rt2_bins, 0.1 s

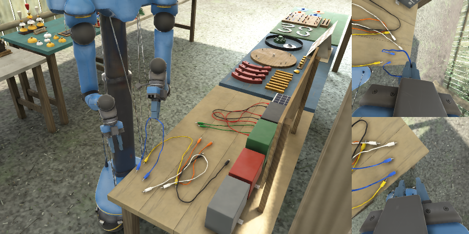R 430 -220 143, 40 0 -91, 0 -100 0, 30. L 505 -55 324, 53 -34 -77, 38 -72 58, 3. Base. Camera 1483 -548 1079, -70 43 -57, 50 86 4

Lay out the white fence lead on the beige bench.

0 128 128 128 128 128 128 174 119 140 114 133 131 128 255 128 128 128
